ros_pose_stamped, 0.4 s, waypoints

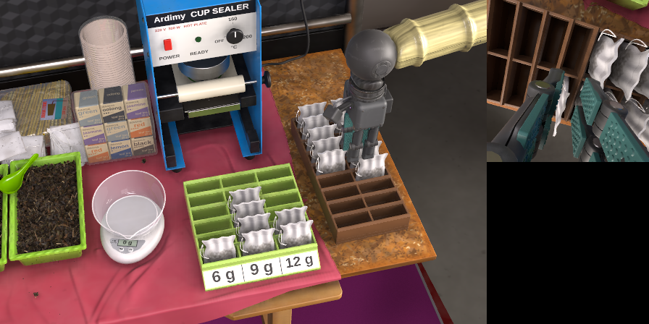R 577 -382 131, 1 0 -100, 68 -73 1, 20. Base. Camera 235 640 1274, 34 -58 -74, -87 -48 -2
pose: {position: {x: 0.5765, y: -0.3818, z: 0.1308}, orientation: {x: 0.931, y: 0.364, z: 0.006, w: 0.001}}
gripper: {position: 0.0201}
base: {forward: 0.0000, left: 0.0000, turn_left: 0.000}

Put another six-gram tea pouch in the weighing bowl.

pose: {position: {x: 0.5518, y: -0.4079, z: 0.1154}, orientation: {x: 0.931, y: 0.366, z: 0.001, w: 0.001}}
